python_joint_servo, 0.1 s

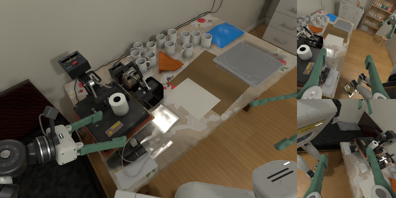R joints 118 40 -42 121 -66 41 -119, 388 -46 1282, -28 82 -51, 73 52 43, 124. L joints 118 132 -38 136 -41 56 -61, 307 415 1309, 64 -58 -50, -60 -79 14, 124. Torso joints 404. Camera 95 205 1779, 57 19 -80, 17 -98 -11
right.servo_j([2.064, 0.691, -0.736, 2.111, -1.153, 0.712, -2.082])
right.gripper.move(0.124)
left.servo_j([2.058, 2.310, -0.661, 2.381, -0.715, 0.973, -1.065])
left.gripper.move(0.124)
torso.move(0.404)

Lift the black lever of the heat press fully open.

right.servo_j([2.097, 0.682, -0.720, 2.109, -1.158, 0.720, -2.059])
left.servo_j([2.053, 2.326, -0.634, 2.366, -0.689, 0.997, -1.045])
torso.move(0.384)
